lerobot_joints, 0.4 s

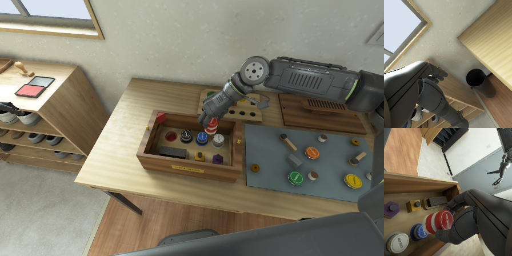R joints 81 54 -90 109 111 -57 -66, 453 -125 1056, 17 5 -98, -30 95 0, 33, tips 13 17 104, 20 63 105, 6 62 105, -8 35 47, -19 35 43. L joints 122 86 -129 93 99 -47 -13, 500 479 1091, 0 0 -100, -97 26 0, 81, tips 13 10 103, 18 -89 104, 3 -90 105, -11 -90 102, -24 -88 86. Torso joints 835. Base. Head -9 54. Camera 126 -10 1495, 57 -9 -81, -15 -99 0
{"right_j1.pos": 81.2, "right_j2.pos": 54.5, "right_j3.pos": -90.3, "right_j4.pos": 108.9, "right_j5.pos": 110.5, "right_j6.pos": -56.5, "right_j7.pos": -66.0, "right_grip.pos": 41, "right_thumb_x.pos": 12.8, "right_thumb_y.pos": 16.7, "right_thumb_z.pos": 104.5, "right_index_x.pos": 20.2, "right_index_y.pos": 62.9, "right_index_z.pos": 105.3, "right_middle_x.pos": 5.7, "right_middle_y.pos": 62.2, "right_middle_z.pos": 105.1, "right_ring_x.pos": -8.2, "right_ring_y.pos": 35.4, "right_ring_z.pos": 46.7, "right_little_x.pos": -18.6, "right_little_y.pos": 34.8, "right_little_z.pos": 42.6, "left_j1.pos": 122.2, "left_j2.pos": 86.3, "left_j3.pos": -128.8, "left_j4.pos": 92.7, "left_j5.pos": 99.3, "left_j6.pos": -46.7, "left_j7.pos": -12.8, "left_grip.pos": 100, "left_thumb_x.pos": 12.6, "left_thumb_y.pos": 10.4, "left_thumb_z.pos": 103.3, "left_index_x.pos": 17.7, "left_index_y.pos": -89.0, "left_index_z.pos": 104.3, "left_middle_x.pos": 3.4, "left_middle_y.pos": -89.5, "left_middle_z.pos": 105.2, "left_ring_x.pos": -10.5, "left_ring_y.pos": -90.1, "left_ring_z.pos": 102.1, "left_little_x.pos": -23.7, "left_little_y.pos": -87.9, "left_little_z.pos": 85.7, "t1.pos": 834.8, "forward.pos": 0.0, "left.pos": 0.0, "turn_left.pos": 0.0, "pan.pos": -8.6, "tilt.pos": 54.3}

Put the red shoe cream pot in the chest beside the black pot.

{"right_j1.pos": 78.2, "right_j2.pos": 28.7, "right_j3.pos": -90.4, "right_j4.pos": 83.6, "right_j5.pos": 114.4, "right_j6.pos": -61.6, "right_j7.pos": -81.2, "right_grip.pos": 23, "right_thumb_x.pos": 13.6, "right_thumb_y.pos": 34.8, "right_thumb_z.pos": 100.3, "right_index_x.pos": 19.0, "right_index_y.pos": 52.6, "right_index_z.pos": 103.3, "right_middle_x.pos": 5.5, "right_middle_y.pos": 54.0, "right_middle_z.pos": 103.0, "right_ring_x.pos": -8.3, "right_ring_y.pos": 35.5, "right_ring_z.pos": 46.5, "right_little_x.pos": -18.2, "right_little_y.pos": 34.8, "right_little_z.pos": 43.0, "left_j1.pos": 122.3, "left_j2.pos": 86.4, "left_j3.pos": -128.8, "left_j4.pos": 92.7, "left_j5.pos": 99.4, "left_j6.pos": -46.8, "left_j7.pos": -12.9, "left_grip.pos": 100, "left_thumb_x.pos": 12.6, "left_thumb_y.pos": 10.3, "left_thumb_z.pos": 103.3, "left_index_x.pos": 17.7, "left_index_y.pos": -89.0, "left_index_z.pos": 104.3, "left_middle_x.pos": 3.4, "left_middle_y.pos": -89.5, "left_middle_z.pos": 105.2, "left_ring_x.pos": -10.5, "left_ring_y.pos": -90.1, "left_ring_z.pos": 102.1, "left_little_x.pos": -23.7, "left_little_y.pos": -87.9, "left_little_z.pos": 85.7, "t1.pos": 834.5, "forward.pos": -0.2, "left.pos": -0.1, "turn_left.pos": 0.0, "pan.pos": -8.5, "tilt.pos": 54.3}
